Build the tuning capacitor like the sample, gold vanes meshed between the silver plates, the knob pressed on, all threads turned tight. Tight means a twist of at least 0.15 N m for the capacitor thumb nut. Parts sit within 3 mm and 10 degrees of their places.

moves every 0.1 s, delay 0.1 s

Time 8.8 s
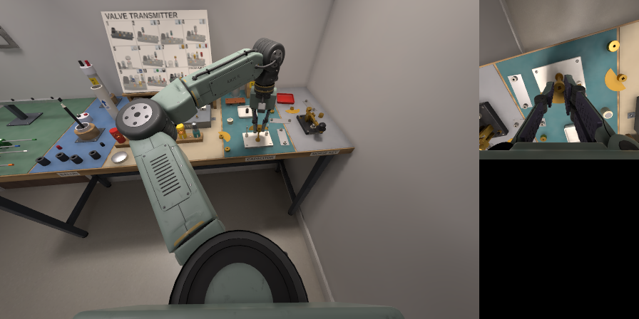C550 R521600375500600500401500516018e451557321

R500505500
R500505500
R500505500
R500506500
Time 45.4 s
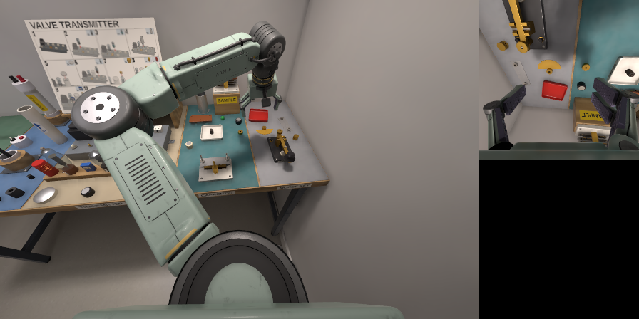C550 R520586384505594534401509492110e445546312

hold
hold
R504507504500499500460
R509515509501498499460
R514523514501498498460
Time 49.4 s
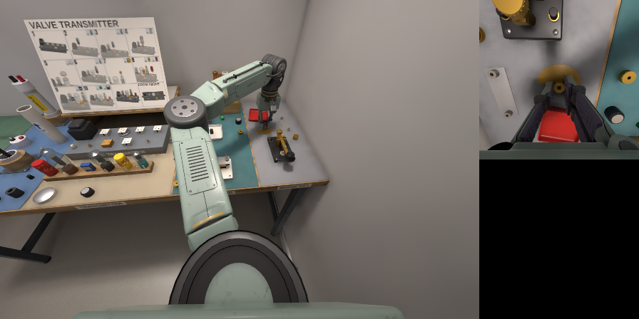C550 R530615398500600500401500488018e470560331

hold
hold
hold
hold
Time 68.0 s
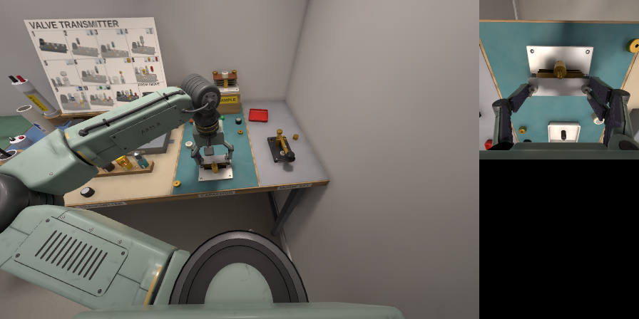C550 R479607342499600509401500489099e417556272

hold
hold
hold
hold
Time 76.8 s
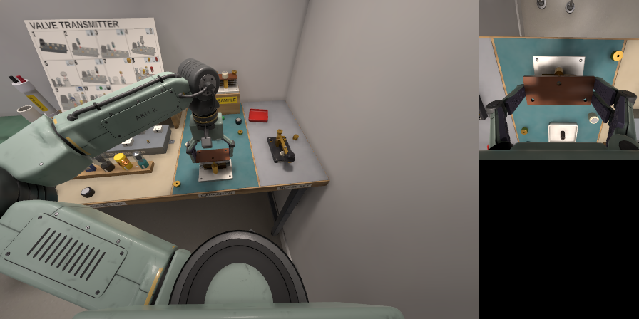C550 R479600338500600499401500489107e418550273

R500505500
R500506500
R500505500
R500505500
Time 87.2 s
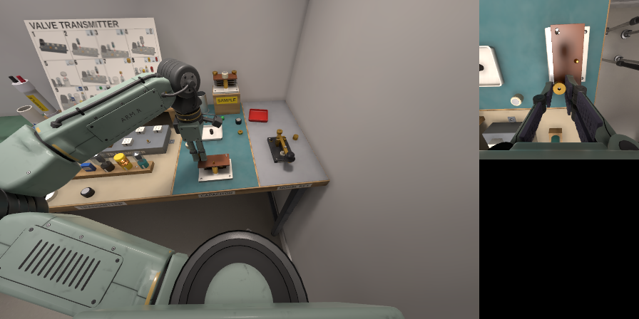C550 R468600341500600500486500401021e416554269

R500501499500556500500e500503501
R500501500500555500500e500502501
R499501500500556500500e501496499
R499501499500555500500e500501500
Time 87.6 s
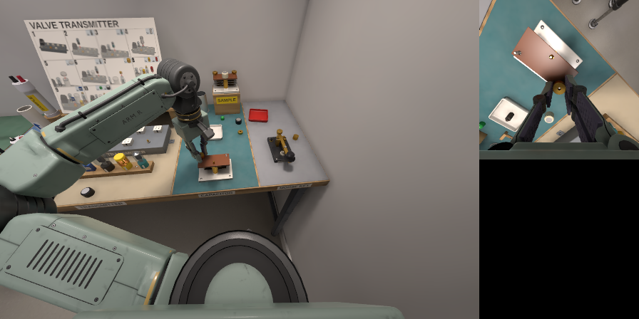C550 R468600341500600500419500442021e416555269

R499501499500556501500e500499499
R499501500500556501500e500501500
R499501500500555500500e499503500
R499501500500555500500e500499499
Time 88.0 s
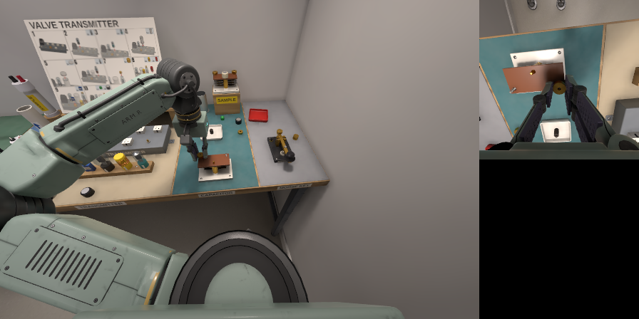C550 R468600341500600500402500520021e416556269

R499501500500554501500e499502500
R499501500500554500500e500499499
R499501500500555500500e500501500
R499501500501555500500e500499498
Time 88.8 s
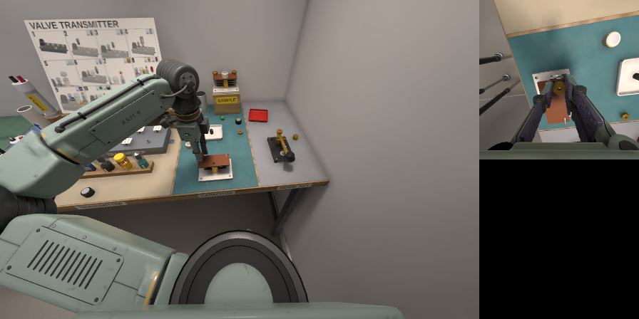C550 R468600341500600500525500597021e416556269

R499501500500555500500e501495498
R499501500500555500500e499503500
R499501500500555500500e500499499
R500501500500555500500e500501501
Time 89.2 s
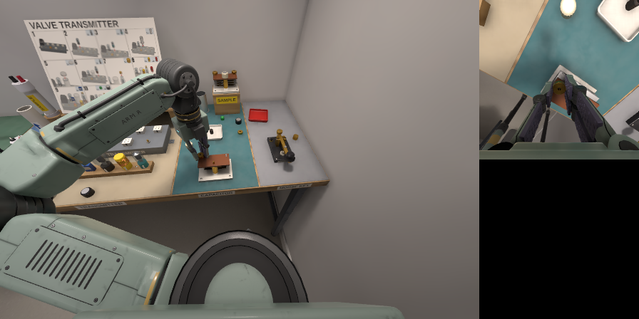C550 R468600341500600500588500548021e416555269

R500501500500555500500e498510503
R500501500500553500500
R499501500500545500500e498516505
R499501500500533500500
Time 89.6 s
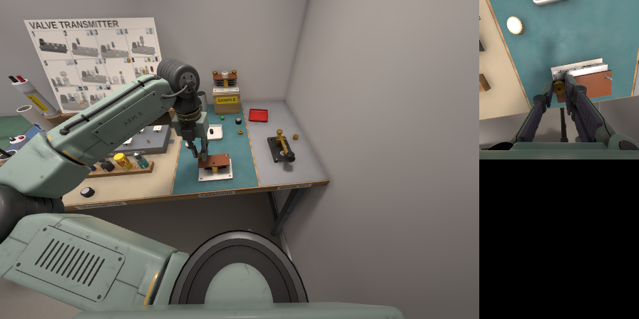C550 R468600341500600500597500476021e415560271

R499501500500518500500
hold
hold
R500500500500500500500
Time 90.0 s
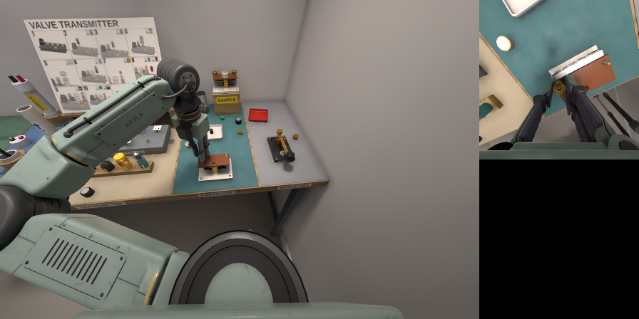C550 R468600341500600500592500461021e415562272

hold
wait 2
R499500500500488500510
R499501499500475500509e500492495
R499500499500462500500e503471487
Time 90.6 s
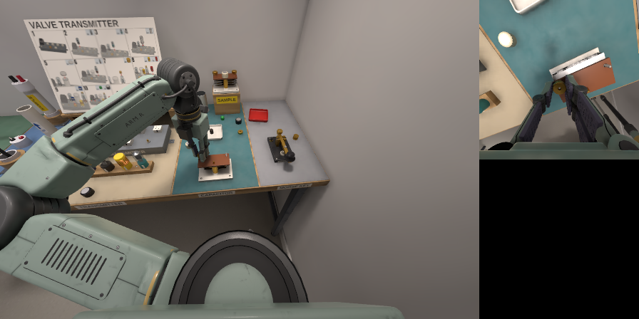C550 R468600341500600500597500477027e415560271

R500500500500451500500e506462486
R500499500500445500500
R500500500500446499500
R500500500500444500500
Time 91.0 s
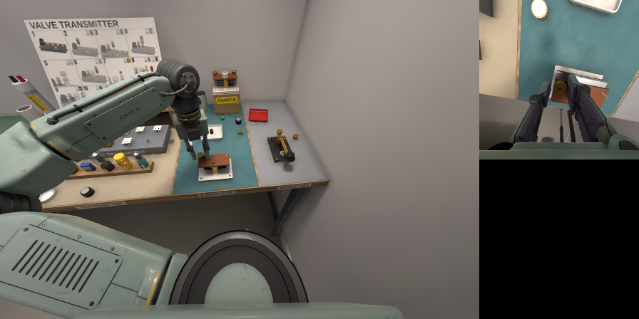C550 R468600341500600500586500551030e417548266

R500500499500446500500
R500500499500445500500e502492496
R500500500500445500500e499501499
R500500500500445500500e500501500
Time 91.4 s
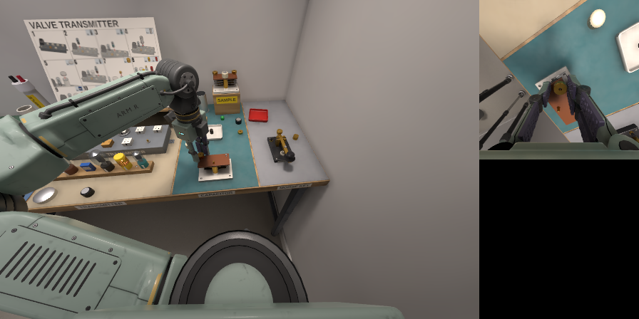C550 R468600341500600500523500597030e418545265

R501500500500446500500e499502500
R501500500500445500500e500499500
R500500501500446500500e500501501
R500500501500445500500e501499500
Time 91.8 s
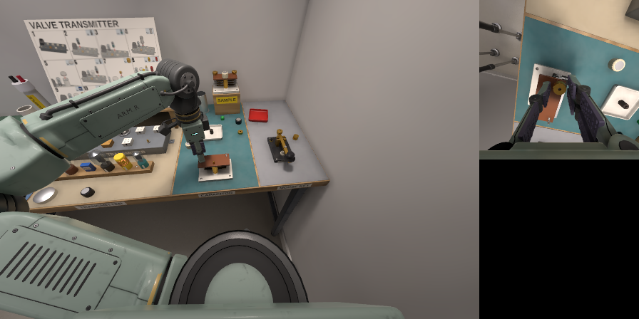C550 R468600341500600500446500584030e418545265

R500500500500445500500e499502500
R500499500500445500500e500499500
R500500500500445500500e499502501
R500500500500445500500e501498500
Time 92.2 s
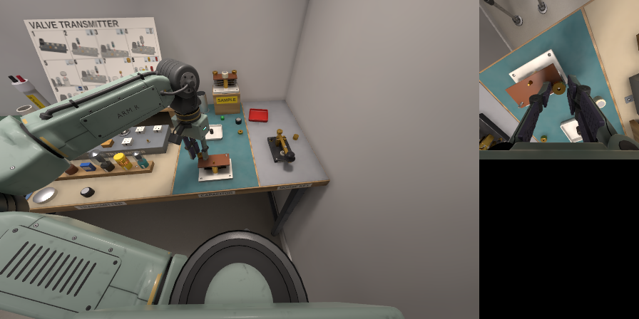C550 R468600341500600500402500520030e418545265

R500500500500444500500e500501501
R500500500500445500500e500499499
R500500501500444500500e499503501
R500500500500446500500e500500500
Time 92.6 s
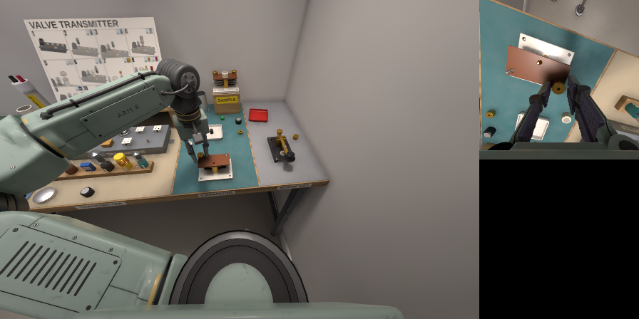C550 R468600341500600500419500441030e418545266

R500500500500446500500e499502501
R500500500500445500500e500499500
R500500500500445500500e499502500
R499500500500445500500
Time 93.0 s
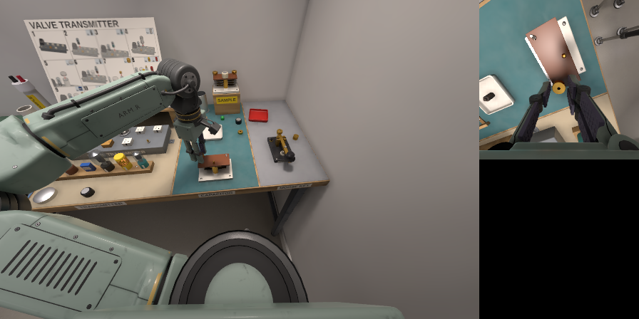C550 R468600341500600500486500401030e418546266

R500500500500448500500e502494498
R500500500500457500500e500500500
R500500500500469500470
R500500500500494500500
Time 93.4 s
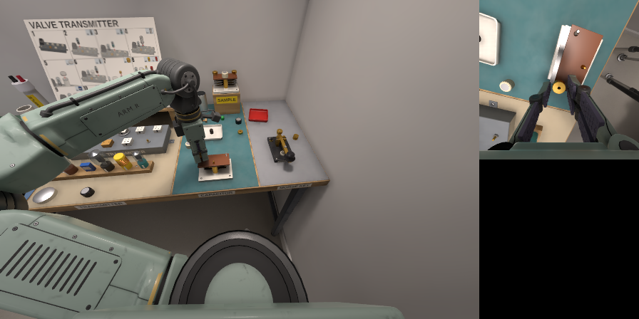C550 R468600341500600500547500412028e419544266

R500500500500518500500
R500500500500538500500
R500500500500550500500e494520505
R501500500500555500500
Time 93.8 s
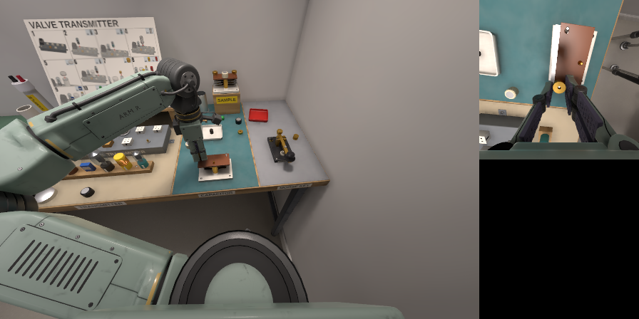C550 R468600341499600500503500400021e417550267

R501500499500556500500
R501500499500556499500e498509502
R500500499500555500500e500500499
R500500499500556500500e501495498
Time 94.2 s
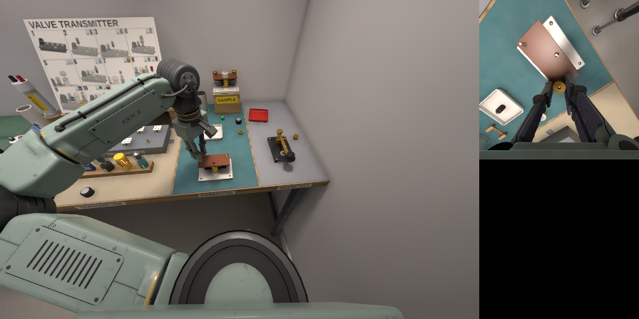C550 R468600341500600501429500429021e416555269

R500500498499556500500e500498498
R500500498499555500500e499503500
R500500498499556500500e500499499
R499500498499556500500e499502500
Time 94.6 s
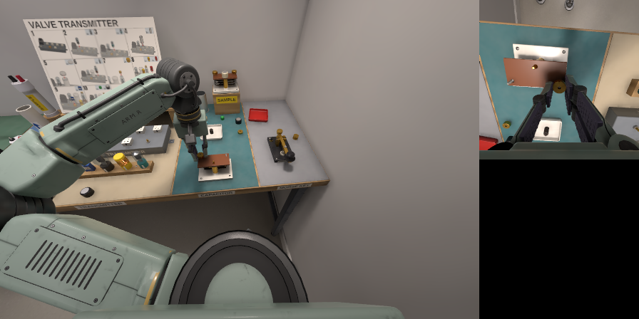C550 R468600341500600501400500504021e416555269

R499500498500556501500e500498498
R499500498500555501500e500500499
R498500498500555501500e500499498
R498500498499555501500e500499500
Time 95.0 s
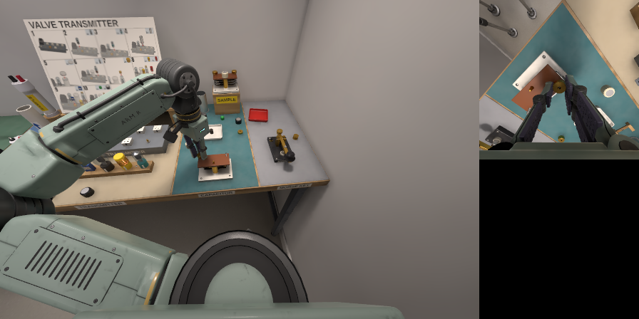C550 R468600341501600501435500576021e416555268

R498500499499555501500e500501502
R498500499500555501500e501496499
R498500499500555501500e500501500
R497500499500555501500e500498498
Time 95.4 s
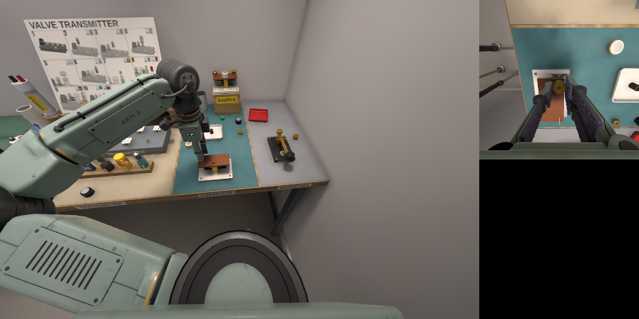C550 R468600341501600500510500599021e416556269

R497500500500555501500e500500500
R498500500500555501500e500498499
R498500500500556500500e500499499
R498500500500555500500e501495498
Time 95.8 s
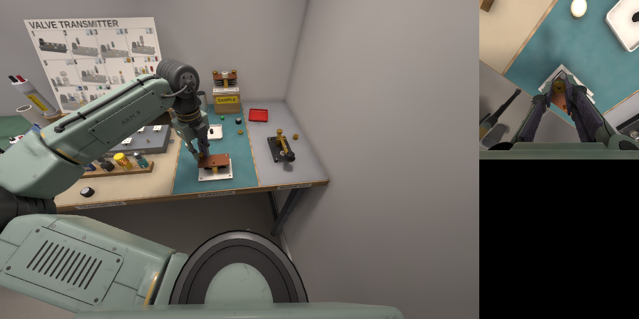C550 R468600341501600500579500561021e416556269

R498500501500556501500e500497499
R498500501501556501500e499506502
R499500501501553500500
R499500501500544500500e498514505
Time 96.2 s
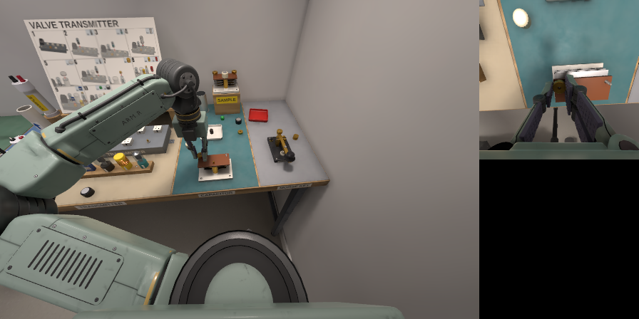C550 R468600341500600500599500485021e415558270

R499500501500532500500
R499500501500517500500
R499500500500506500500
hold
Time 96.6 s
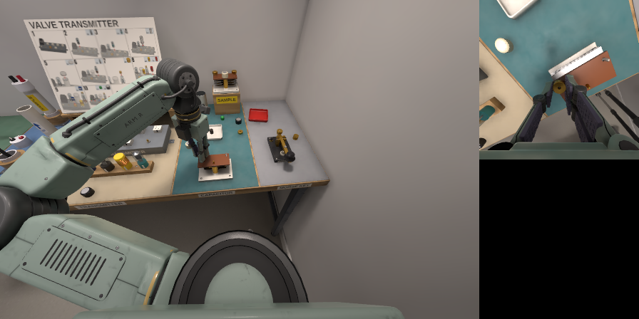C550 R468600341500600499589500455021e415561271

hold
R500500500500488500510
R500500500500475500509e501490496
R500500500500461500500
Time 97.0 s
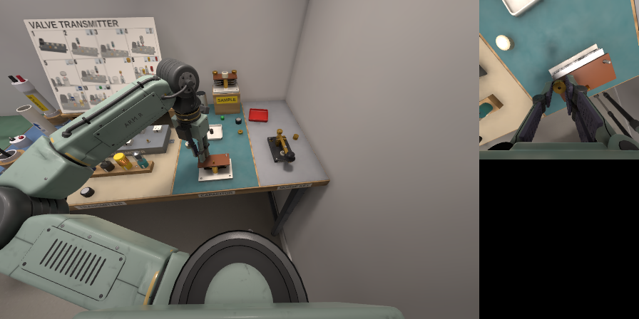C550 R468600341500600500596500471028e415559270

R500500500500450500500e502481492
R500500500500445500500
R500500500500445500500e504478492
R500500500500444500500
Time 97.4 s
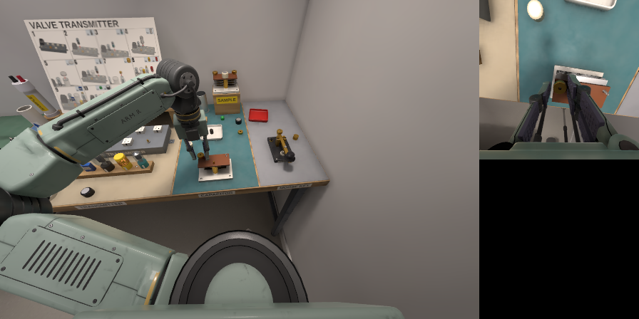C550 R468600341500600500589500546030e416552268

R500499500500445500500e506477492
R500500500500443500500e503487494
R500500500500445500500e501495497
R500500500500446500500e499501499
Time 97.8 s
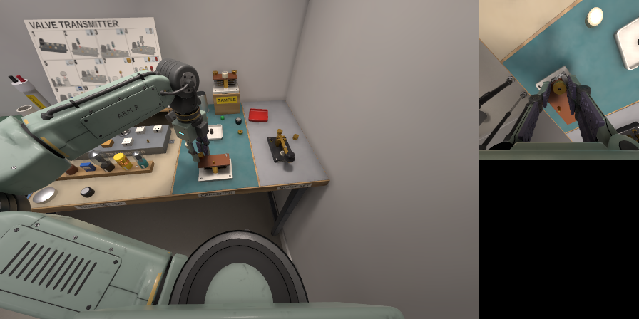C550 R468600341500600500527500596030e418546265

R500500500500445500500e500499499
R500500500500444500500e500501500
R500500500500444500500e500499499
R500500500500445500500e500501501
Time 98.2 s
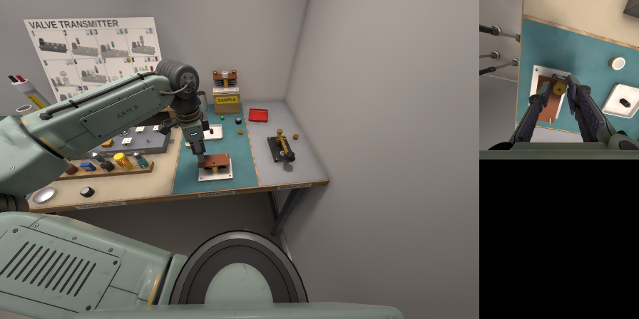C550 R468600341500600500449500586030e418545265

R500500500500445500500e500499500
R500500500500444500500e500502501
R500500500500445500500e500499499
R500500501500444500500e500501501
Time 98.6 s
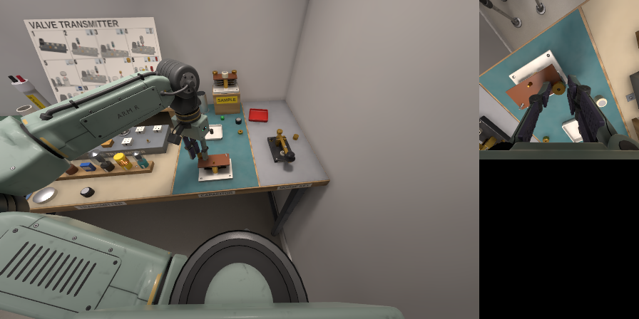C550 R468600341500600500402500522030e418545265

R500499501500444500500e500499501
R500500500500444500500e500502502
R500500500500445500500e500499500
R500500500500445500500e500501501
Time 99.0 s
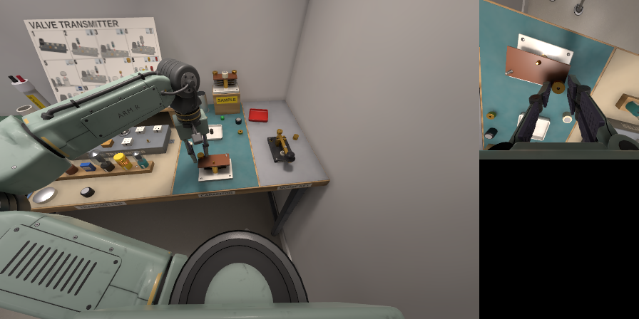C550 R468600341500600500418500443030e418545266

R500500500500444500500e500499499
R500501500500444500500e499502500
R500500500500444500500e500499499
R500500500500445500500e500501501
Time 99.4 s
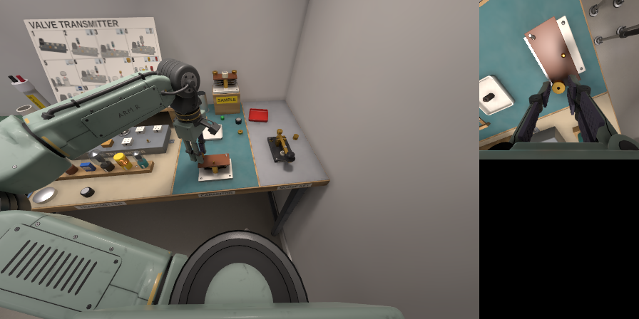C550 R468600341500600500485500401030e418545266

R500500500500446500500e500500500
R500500500500456500500
R500500500500470500470
R500500500501494500500
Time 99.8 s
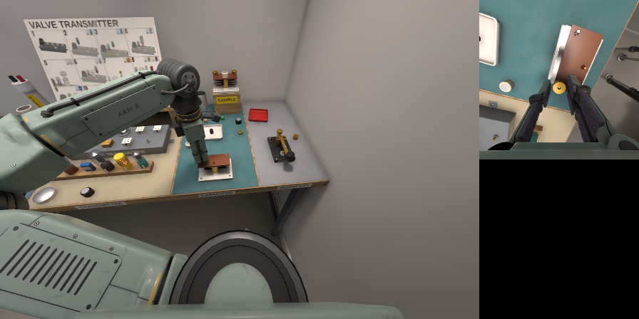C550 R468600341500600499547500412030e419544265

R500500500500517500500
R500500500500538500500
R500500500500550500500e494520505
R500500500500555500500
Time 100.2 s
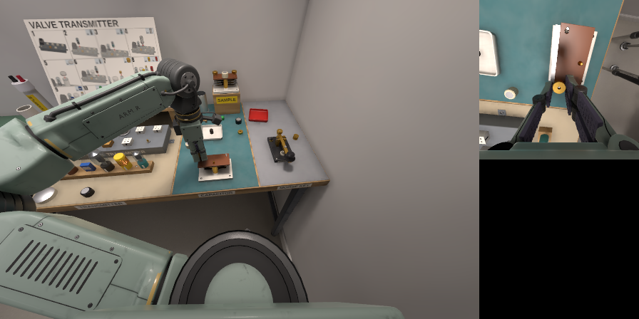C550 R468600341500600500503500400022e417549267

R500500500500555500500e496520507
R500500500500557500500e497515505
R500500499500556500500e500502501
R500500499500555500500e500502501
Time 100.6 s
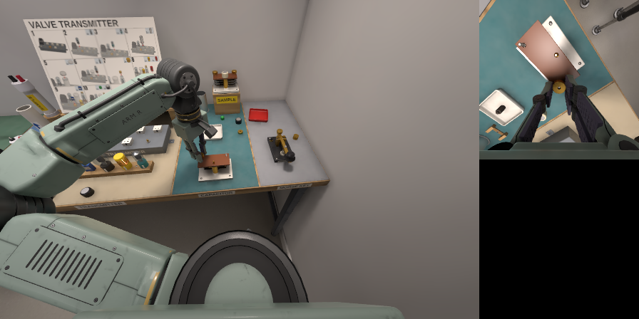C550 R468600341500600500429500430021e416555269

R500500499500555500500e500498498
R500500498500556500500e500501500
R500500498500556500500e500500499
R499500498499555500500e500499499
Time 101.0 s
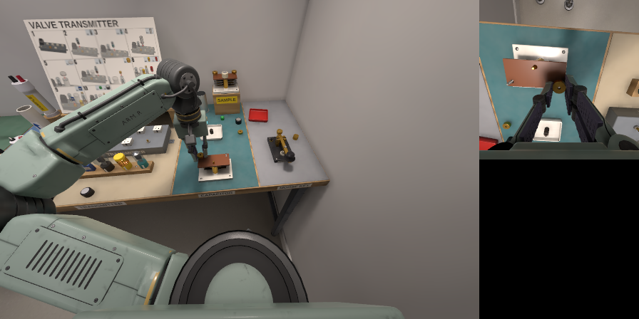C550 R468600341500600501400500504021e416556269

R499500498499555500500e500501500
R499500498500556501500e500498498
R499500498500555501500e499503500
R498500498500555501500e500498498
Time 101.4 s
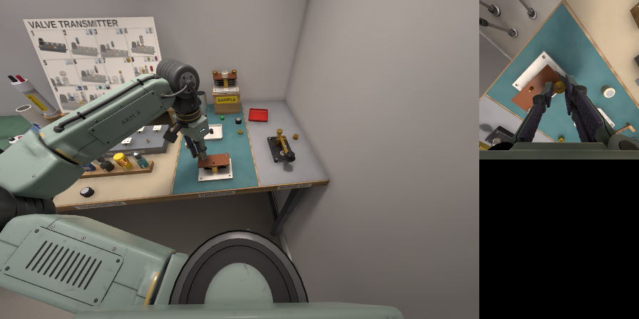C550 R468600341501600501435500576021e415556269

R498500498499555501500e500499500
R498500499500556501500e501496499
R498500499500555501500e500499499
R498500499500555501500e501496499
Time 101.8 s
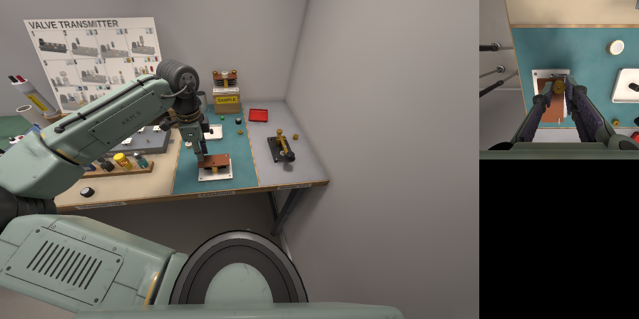C550 R468600341501600500510500599021e416556269

R498500499500556501500e500497498
R498500500500555501500e500500500
R498500500500555501500e500498499
R498500500500555500500e499502500
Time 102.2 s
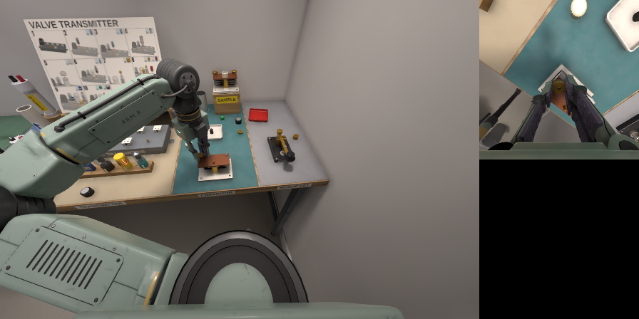C550 R468600341501600500579500561021e416555269

R498500500500556500500e500496498
R498500501501556500500e500500499
R498500501501554500500
R499500501501544500500e499514506
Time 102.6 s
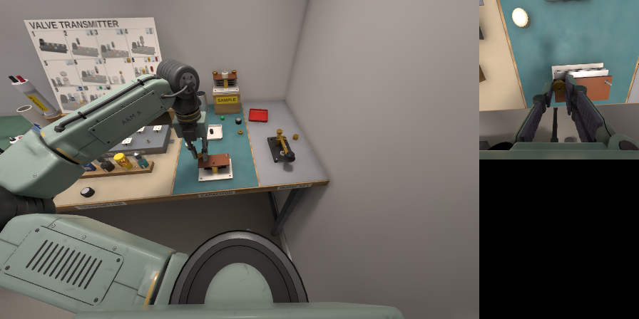C550 R468600341500600500599500484021e415557270

R499500501500531500500
R499500501500518500500
hold
hold
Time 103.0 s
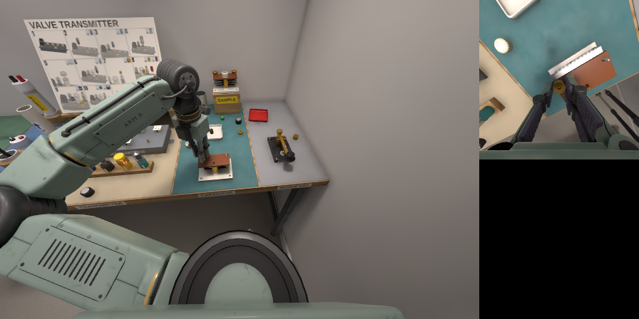C550 R468600341500600499589500455021e415560271

hold
R499500501500488500510e501493498
R499500500500475500509
R499500500500460500500e502485494
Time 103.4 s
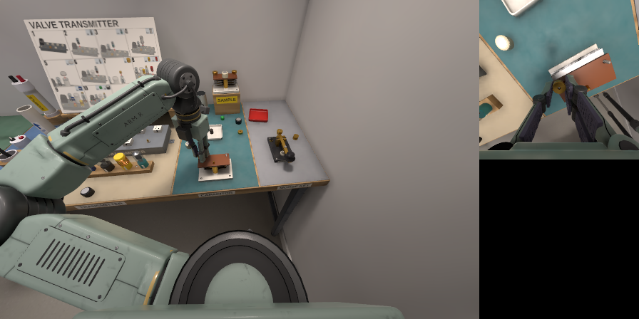C550 R468600341500600499596500471026e415559270

R500500500500450500500
R500499500500445500500e504478492
R500500500500444500500
R500500500500445500500e505478492
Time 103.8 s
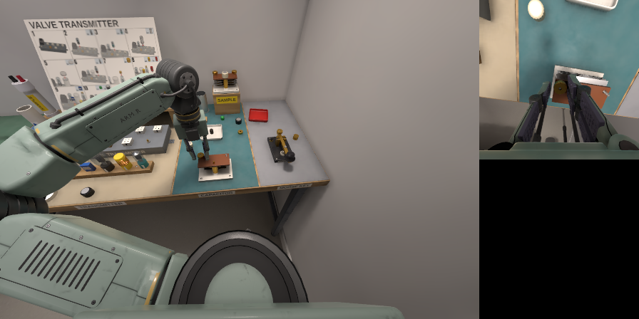C550 R468600341500600499589500546030e417550267

R500500500500444500500
R500500500500444500500e502493497
R501500500500444500500e500499499
R501500500500445500500e499503500
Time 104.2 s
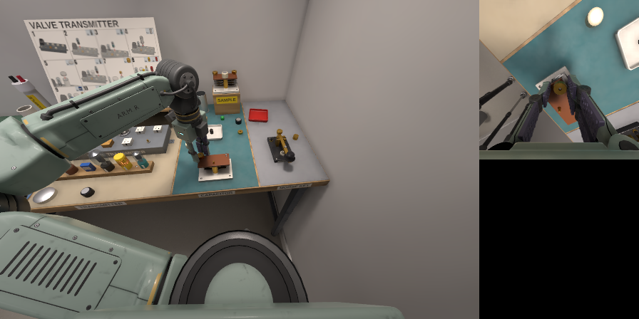C550 R468600341501600500528500596030e418546265

R500500500500444500500e500499499
R500500500500445500500e499502500
R500500500500444500500e500499500
R500500500500445500500e500502501
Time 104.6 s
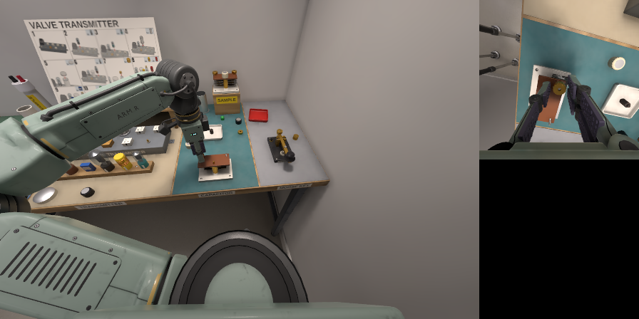C550 R468600341500600500449500586030e418546265

R500500500500444500500
R500500501500444500500e501499501
R500500500500446500500
R500500500500444500500e499502501
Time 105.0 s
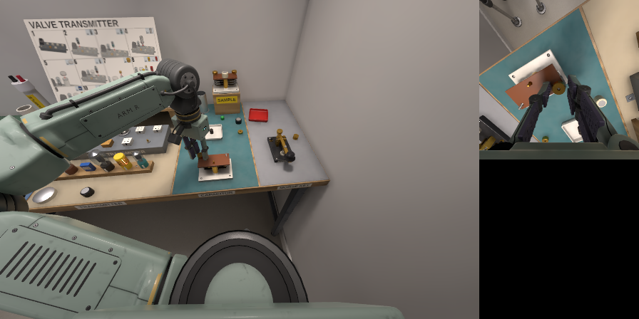C550 R468600341500600500402500522030e418545265

R500500500500443500500
R500500501500445500500e499503502
R500500500500444500500
R500500500500445499500e499503500
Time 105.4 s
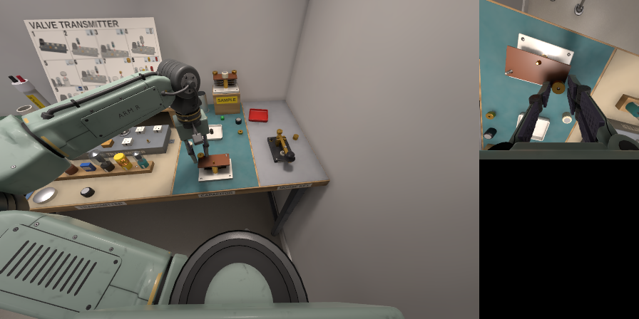C550 R468600341500600500418500442030e418545265

R500500500500445500500
R500500500500444500500e499504501
R500500500500445500500
R500500500500444500500e498504501
